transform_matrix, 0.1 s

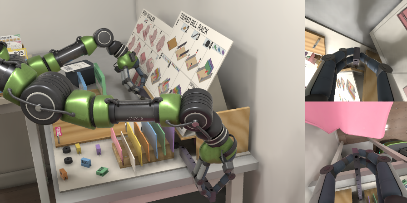R 723 -499 43, -13 5 -99, -99 3 13, 7, tips 0 -12 144, 12 12 146, -12 12 146. L 720 164 62, 15 -59 -80, 92 38 -10, 7, tips 0 13 144, 12 -11 146, -12 -11 146. Base. Camera 352 -1324 691, 25 88 -41, 95 -29 -5
right matrix: -0.034 -0.991 -0.131 0.723 -0.998 0.027 0.054 -0.499 -0.050 0.132 -0.990 0.043; gripper: 0.007; thumb: 0.000 -0.012 0.144; index: 0.012 0.012 0.146; middle: -0.012 0.012 0.146
left matrix: -0.361 0.920 0.153 0.720 0.717 0.378 -0.586 0.164 -0.597 -0.102 -0.796 0.062; gripper: 0.007; thumb: 0.000 0.013 0.144; index: 0.012 -0.011 0.146; middle: -0.012 -0.011 0.146
base: 0.000 0.000 0.000

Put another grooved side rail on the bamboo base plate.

right matrix: -0.029 -0.990 -0.138 0.723 -0.998 0.020 0.061 -0.464 -0.057 0.140 -0.989 0.041; gripper: 0.000; thumb: 0.000 0.019 0.125; index: 0.012 -0.016 0.130; middle: -0.012 -0.018 0.128
left matrix: -0.360 0.920 0.154 0.719 0.714 0.378 -0.589 0.164 -0.601 -0.102 -0.793 0.062; gripper: 0.000; thumb: 0.000 -0.018 0.126; index: 0.012 0.015 0.133; middle: -0.012 0.020 0.127
